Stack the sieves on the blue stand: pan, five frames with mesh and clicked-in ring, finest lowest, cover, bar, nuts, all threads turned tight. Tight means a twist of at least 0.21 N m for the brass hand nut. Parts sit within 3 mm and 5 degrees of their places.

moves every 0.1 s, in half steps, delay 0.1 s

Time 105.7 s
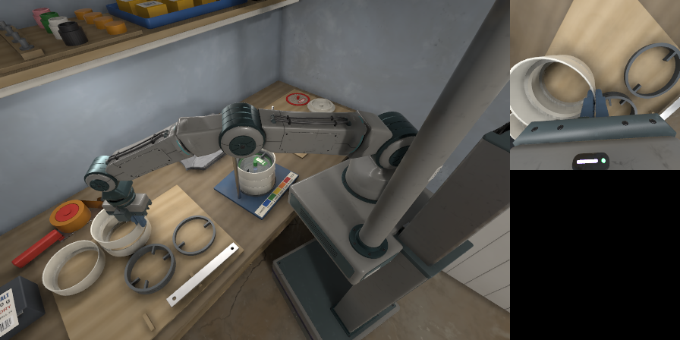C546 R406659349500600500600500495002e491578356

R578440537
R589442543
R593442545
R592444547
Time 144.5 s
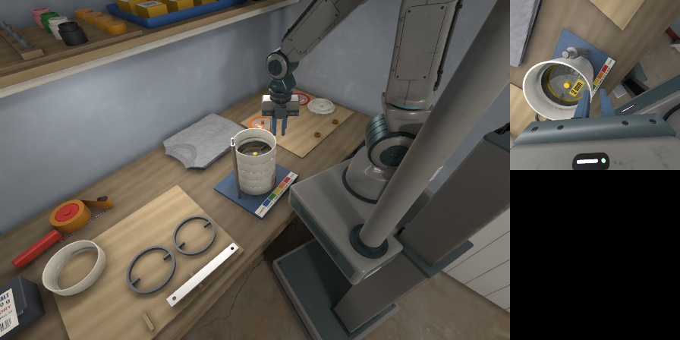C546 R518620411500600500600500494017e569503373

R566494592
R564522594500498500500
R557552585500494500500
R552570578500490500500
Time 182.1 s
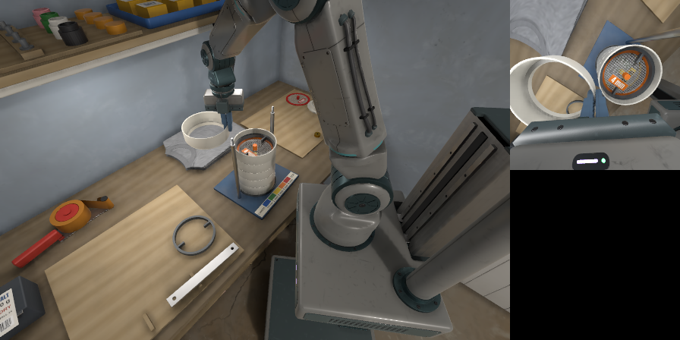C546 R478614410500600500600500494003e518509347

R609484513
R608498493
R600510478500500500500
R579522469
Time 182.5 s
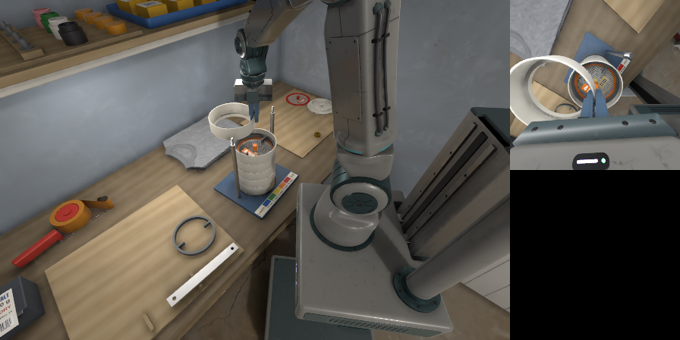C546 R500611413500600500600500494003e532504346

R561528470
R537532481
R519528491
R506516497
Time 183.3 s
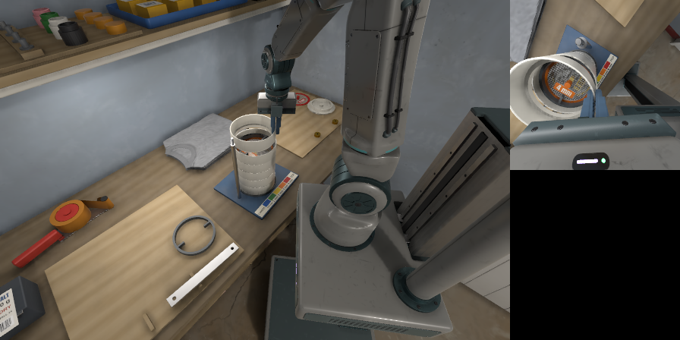C546 R514618407500600500600500494003e539503345

hold
hold
R498500500
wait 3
R502500500
R506504501
R508506501
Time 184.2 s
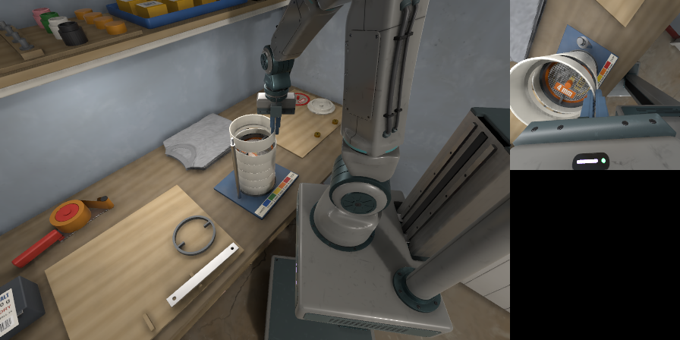C546 R514619407500600500600500494003e539503345

R506508501
R502510500
R500512500
R500512500
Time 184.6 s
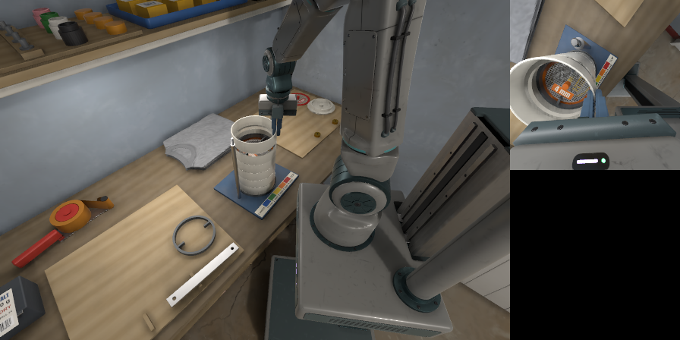C546 R515620407500600500600500494003e538503346

R500512500
R500512500
R500510498
R500506498
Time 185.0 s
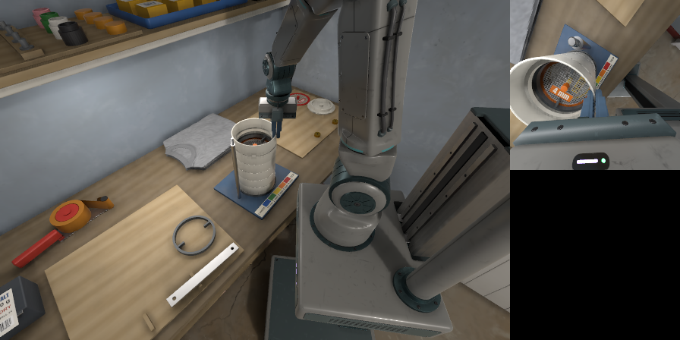C546 R515623407500600500600500494003e535504347

hold
hold
R500500500500500500515
R500502500
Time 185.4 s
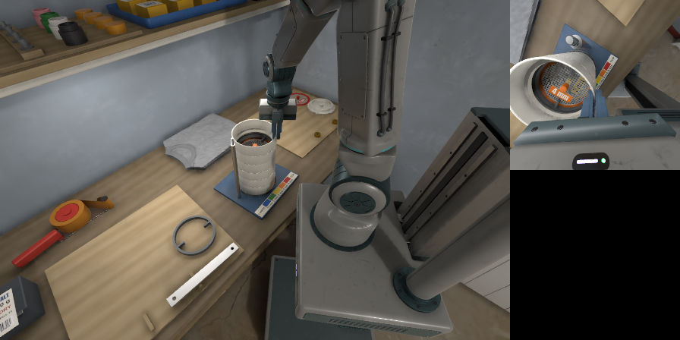C546 R515624407500600500600500494003e535504347

hold
hold
hold
R500492500
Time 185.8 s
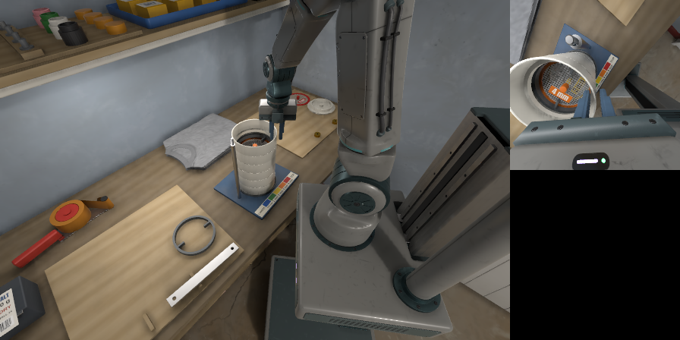C546 R515624407500600500600500494018e535504347

R500480500
R500464500
R500448500
R500436500
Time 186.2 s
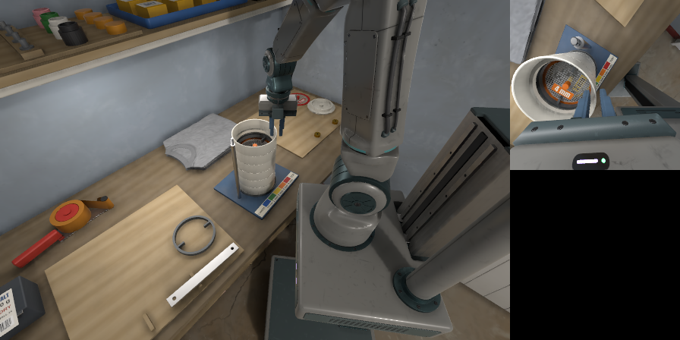C546 R515619407500600500600500494018e538503345

R500430502
R502436500
R500448500
R498464500
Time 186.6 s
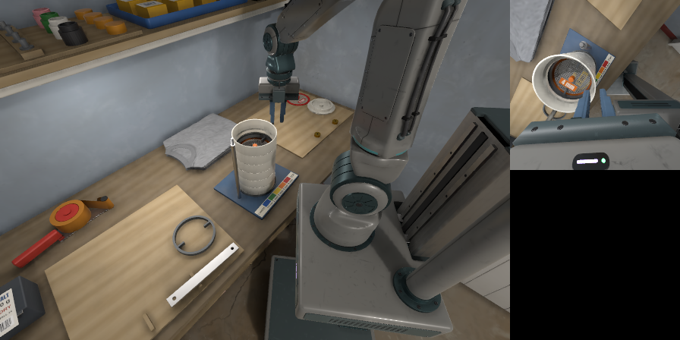C546 R515606407500600500600500494018e550501341

R498474500
R500484500
hold
hold
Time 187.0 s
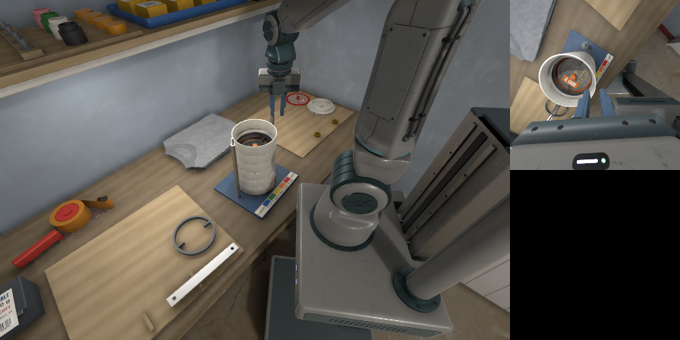C546 R515601407500600500600500494018e554501340

hold
B500500501
B500500506
B500500515
B500500527
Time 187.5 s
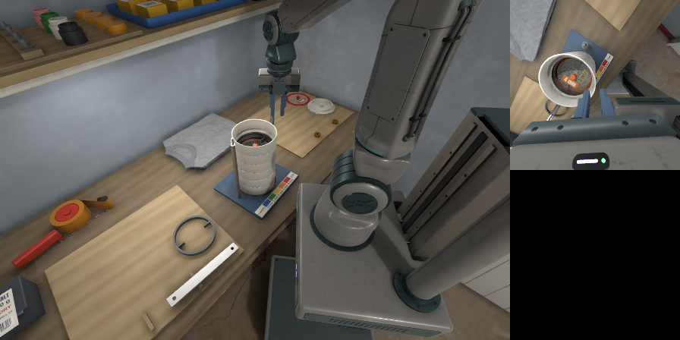C546 R515601407500600500600500494018e554501339

R498500500 B500500538
B500500548
R498500500500498500500 B500500556
B500500564
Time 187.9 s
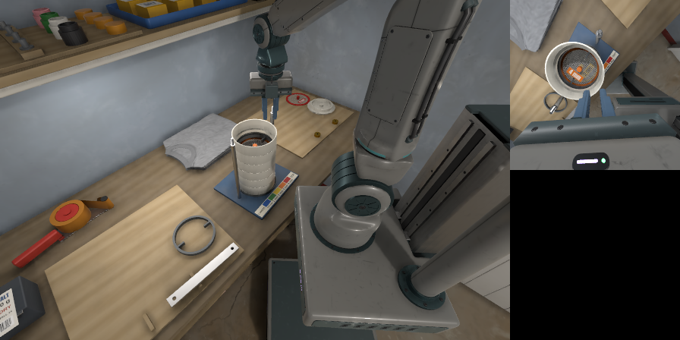C546 R508601402500600500600500504018e553501338

B500500571
B500500577
B500500582
R500500498 B500500585
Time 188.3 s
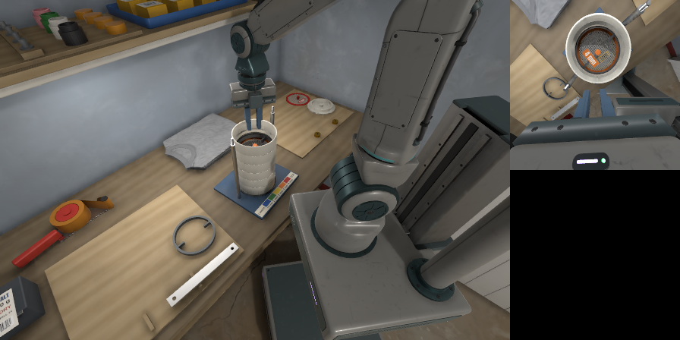C546 R495601389500600500597500523018e552501335

B500500587
B500500588
B500500587
B500500585
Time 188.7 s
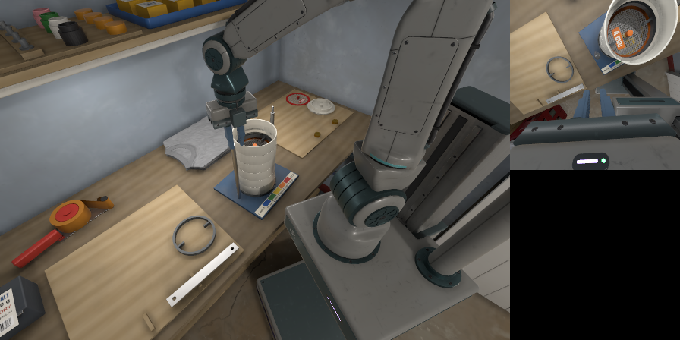C546 R483601369500600500589500546018e551501331

B500500581
B500500576
B500500569
B500500562
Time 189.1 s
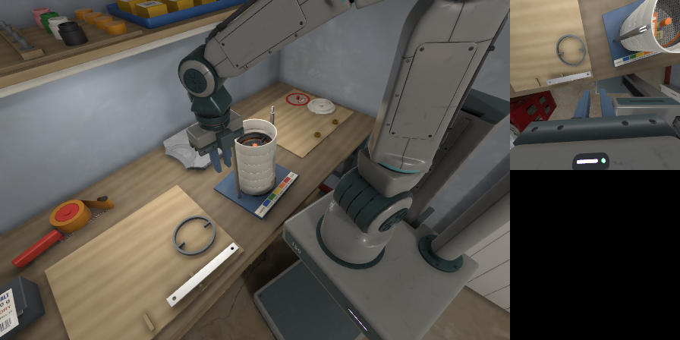C546 R477601349500600500576500565018e552501327

B500500554
R500500502 B500500544
B500500534
B500500523
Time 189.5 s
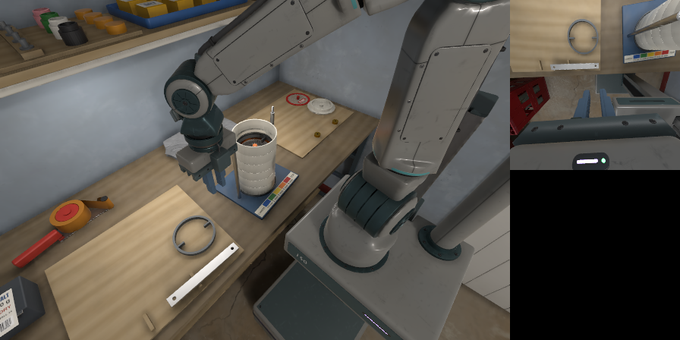C546 R475601335500600500565500576018e553501325

B500500513
R500500502 B497500504
B490500500
B479500499
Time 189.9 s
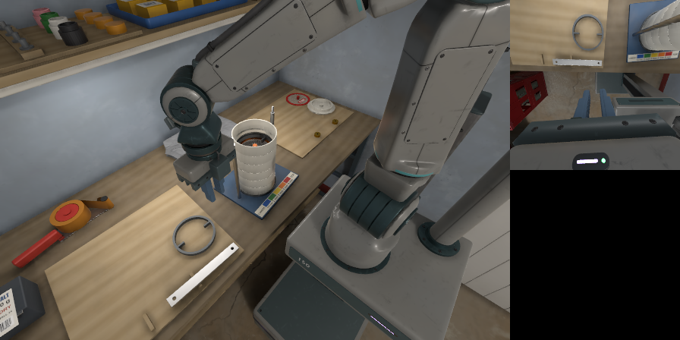C546 R475601331500600500561500579018e553501324

B467500499
B456500500
B448500500
B440500500
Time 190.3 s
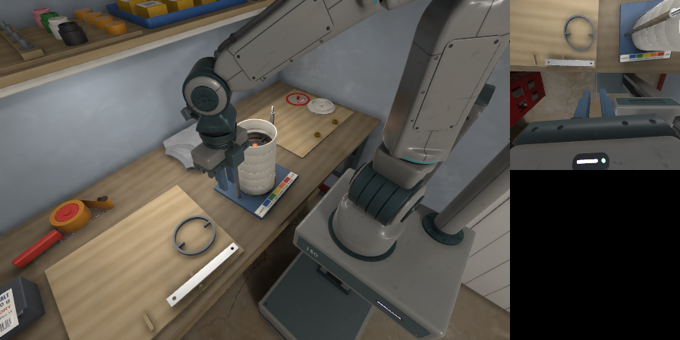C546 R483601340500600500562500579018e561501333

B434500500
B430500501
B428500501
B428500500
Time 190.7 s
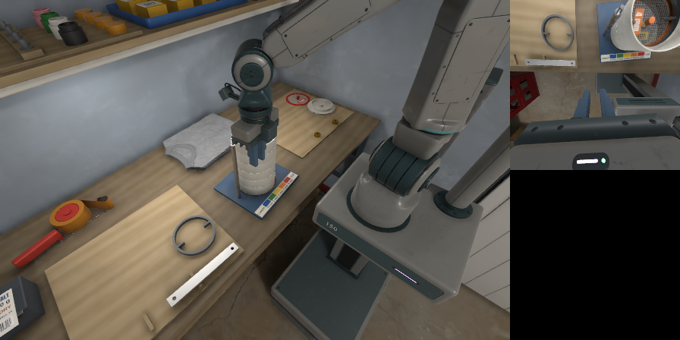C546 R501601359500600500561500579018e578501352

B430500500
B434500500
B440500500
B448500500
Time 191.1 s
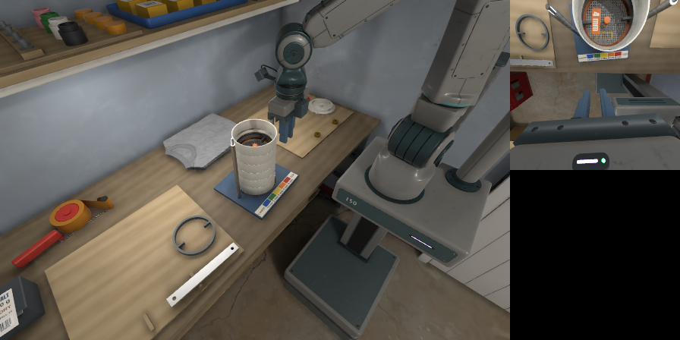C546 R520601379500600500561500579018e598501372

R498500498 B457500500
B468500500
B479500500
B490500500
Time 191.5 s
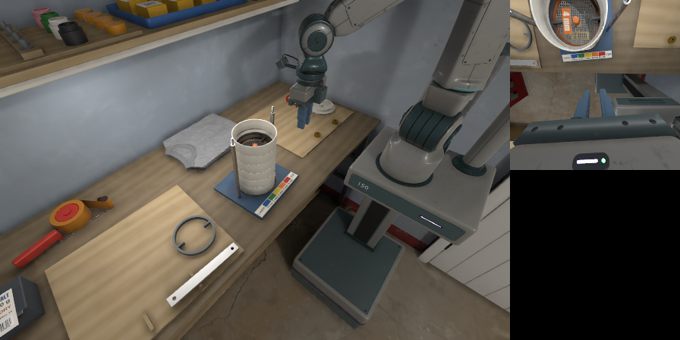C546 R533601393500600500561500579018e610501386

hold
hold
hold
hold
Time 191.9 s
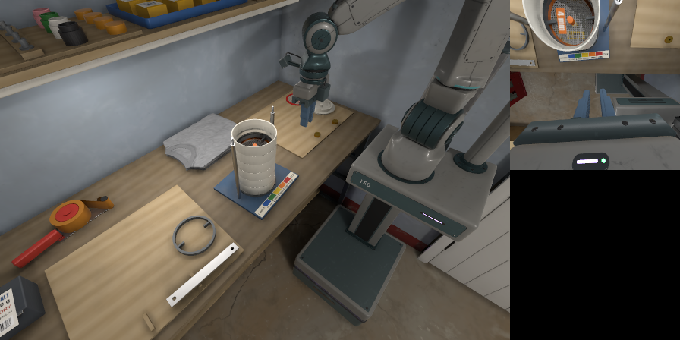C546 R534601394500600500561500579018e612501388

hold
B500500496
B500500488
B500500476
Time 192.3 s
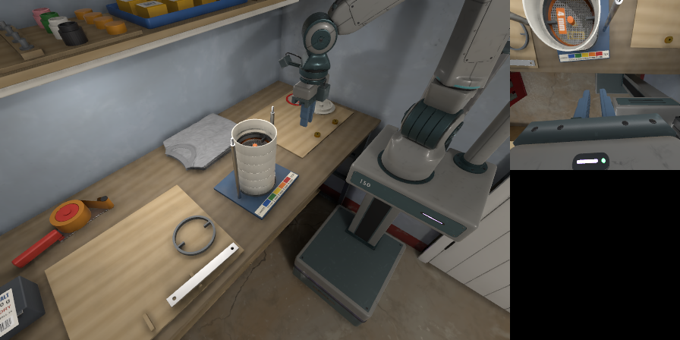C546 R534601394500600500561500579018e612501388

B500500465
R500500502 B501500456
B501500448
B501500440
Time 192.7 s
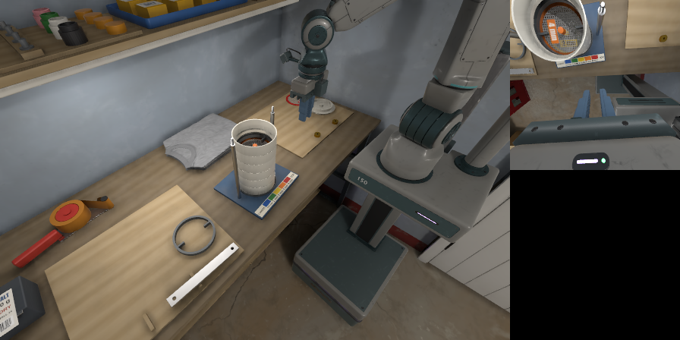C546 R534601402500600500568500573018e611501389

B500500433
B501500427
B501500421
R500500500 B501500416
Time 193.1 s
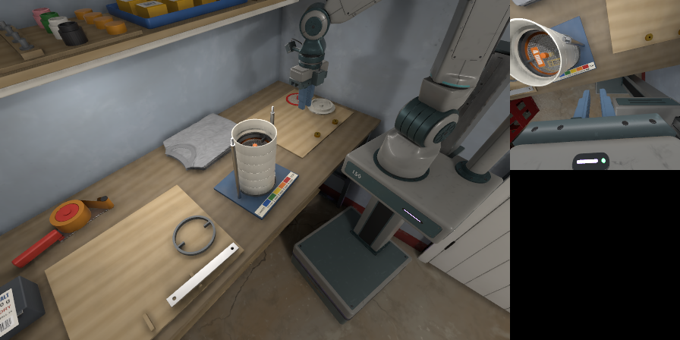C546 R537601419500600500580500560018e610501392

B501500413
R502500502 B501500412
B501500411
B501500412
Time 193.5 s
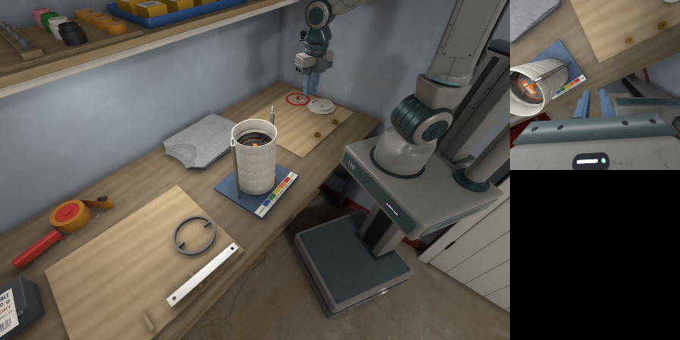C546 R545601439500600500592500539018e610501395

B501500414
B501500417
B501500421
B501500426
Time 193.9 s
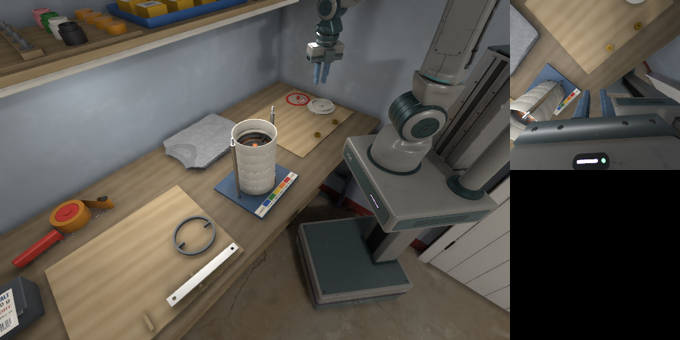C546 R558601457500600500599500516018e610501399

B501500434
B500500441
B500500450
R498500498 B500500459
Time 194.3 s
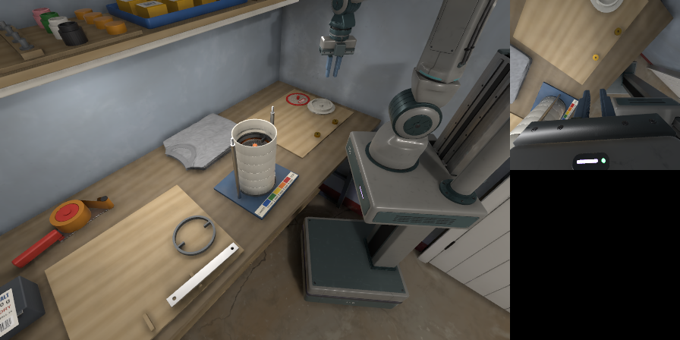C546 R571601469500600500600500497018e612501402

B501500469
B501500479
B500500488
hold
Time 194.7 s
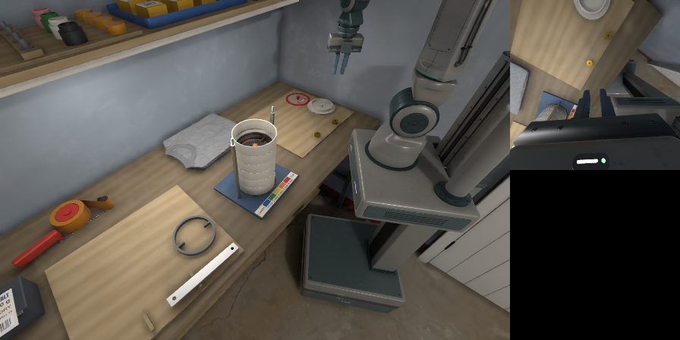C546 R578601474500600500599500488018e612501404

hold
hold
R500498502500500500520 B500500500
R499484510
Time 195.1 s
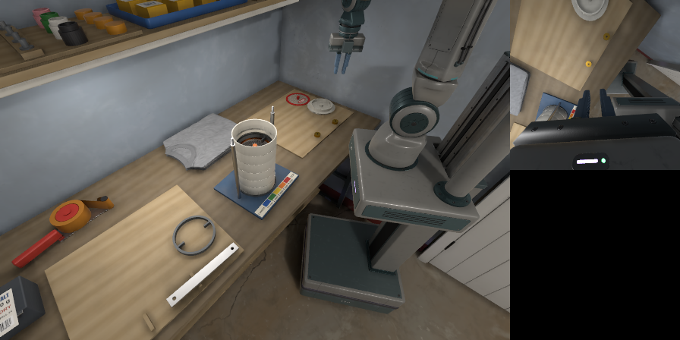C546 R579601474500600500599500487018e613501404

R496470526
R491468551
R488480575
R483508593500496500500
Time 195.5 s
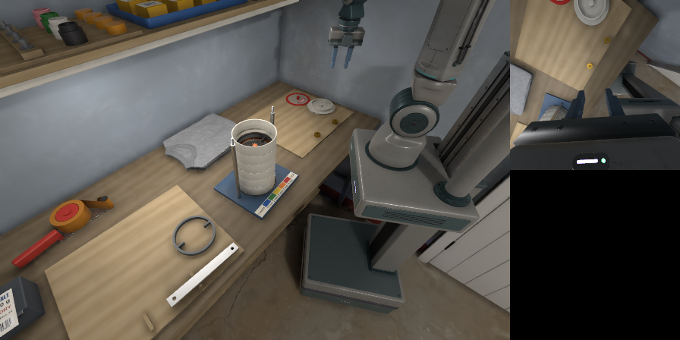C546 R579596479500600500599500487038e609501405

R482536598500490500500
R485560595500482500500
R488574589502476500500
R489582581502470502500
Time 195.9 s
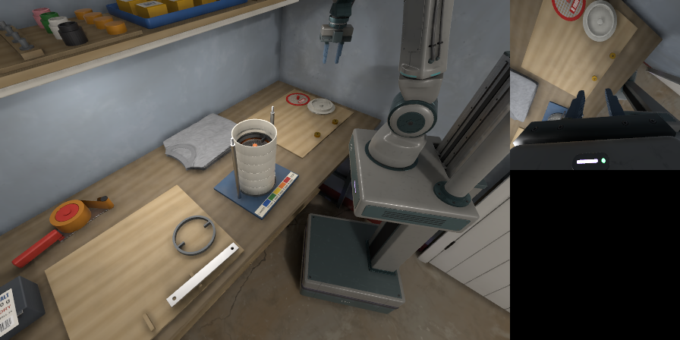C546 R575602498500600499600500493038e588507419

R489586575502468502500
R492588574502466500500
R494588574502462500500
R491586576502460500500
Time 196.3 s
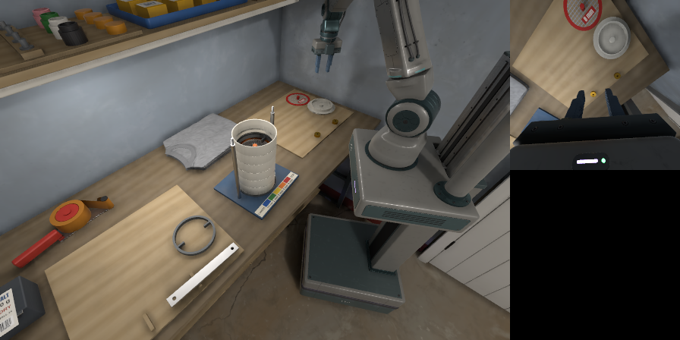C546 R573619514500600500599500515038e576517437

R489582579502460502500
R482578584502462502500
R478574586502462500500
R476572585502462500500
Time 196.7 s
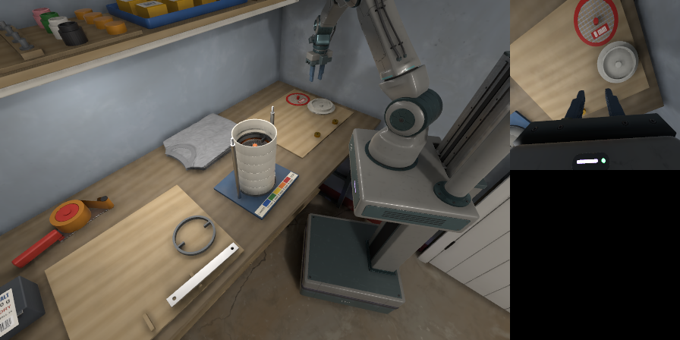C546 R571635530500600500591500541038e573531455

R474572585502462500500
R474572585502464502500
R474574585502466502500
R475572579502470500500
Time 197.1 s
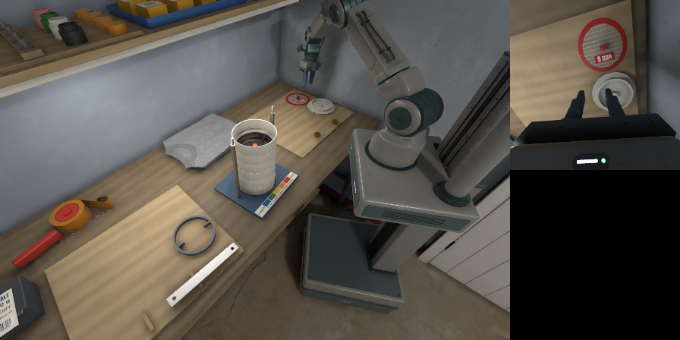C546 R566650547500600500577500563038e573549470

R476570571502474500500
R480564560502480500500
R485558546502486500500
R490544529502492500500
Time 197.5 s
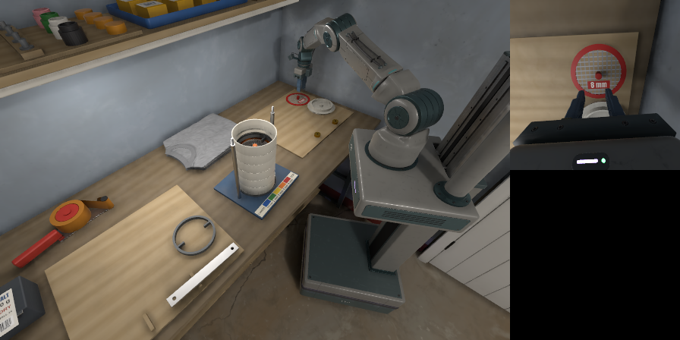C546 R562664561500600499564500576038e575571482

R494532515
R497516508
hold
hold
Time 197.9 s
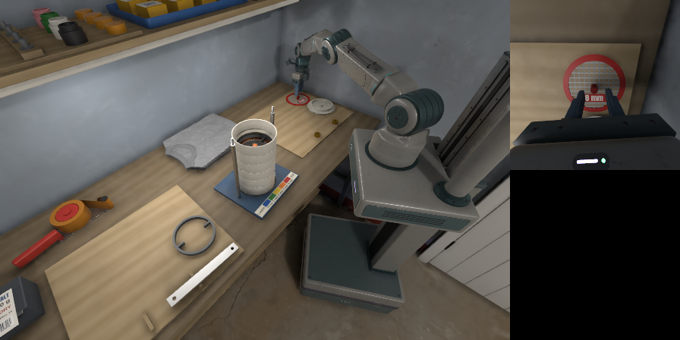C546 R560671566500600500562500579038e576582485

hold
hold
hold
R502498500
hold
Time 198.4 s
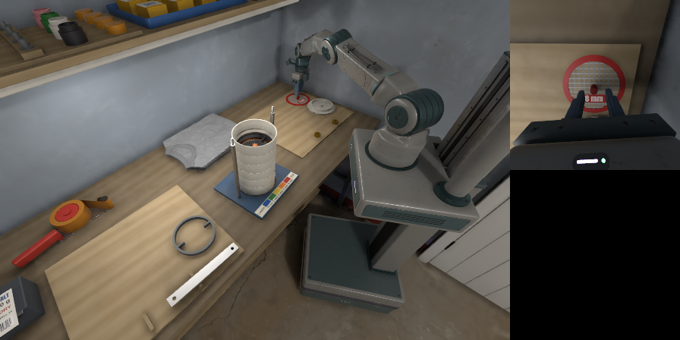C546 R560671566500600500562500579038e576582485

hold
hold
R498512498
R499524496
R499528496
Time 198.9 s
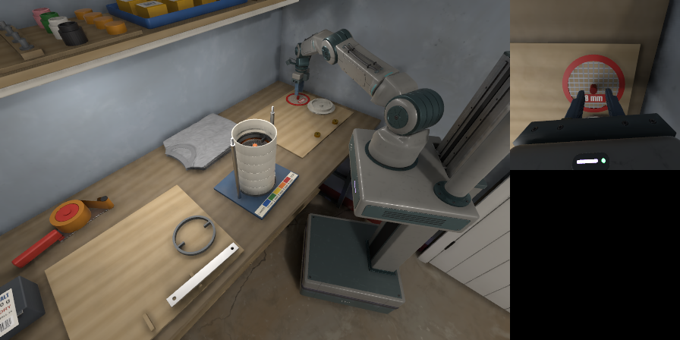C546 R561672566500600500562500579038e576582485

R500522498
R500518500
R500516500
R500512500
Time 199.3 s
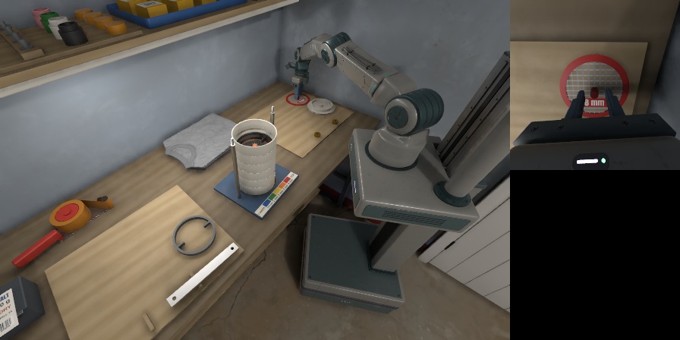C546 R560677565500600500562500579038e576585485

R500508500
hold
hold
hold
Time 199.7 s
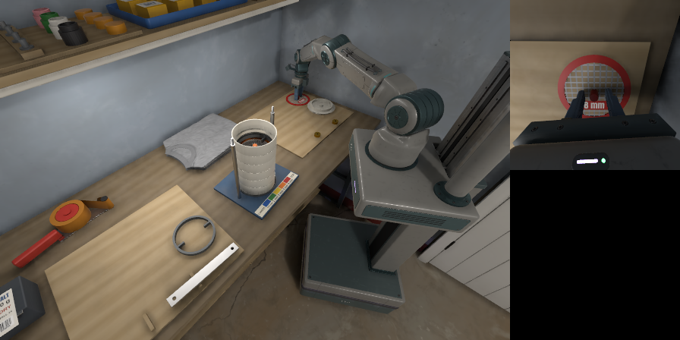C546 R560679565500600500562500579038e576586485

R500498500500500500462
hold
R500500500
hold
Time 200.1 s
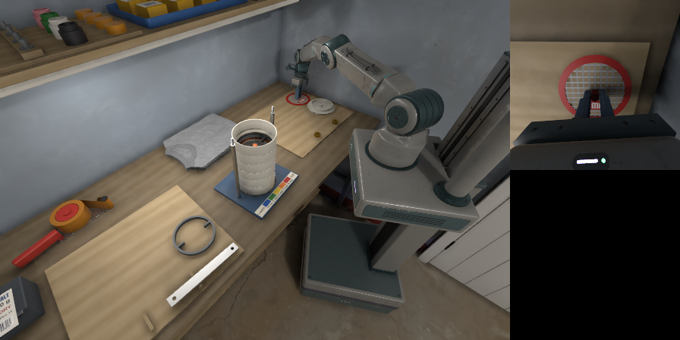C546 R560678565500600500562499579015e576586485

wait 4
R500502498
hold
hold
hold
R500482498
